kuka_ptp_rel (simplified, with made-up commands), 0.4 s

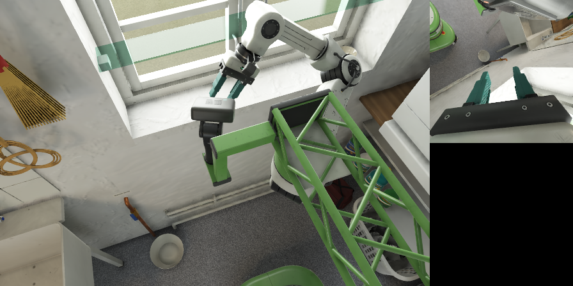R joints 51 97 -50 114 -46 90 -89, 596 116 1394, -14 58 -80, 26 80 54, 46. Torso joints 497. Camera 74 284 2020, 51 -13 -85, -32 -95 -4

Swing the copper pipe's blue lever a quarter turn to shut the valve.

PTP_REL {A1 2.81, A2 -12.76, A3 -1.15, A4 9.37, A5 -0.58, A6 -13.61, A7 6.95}
SET_torso({t1 1.0})
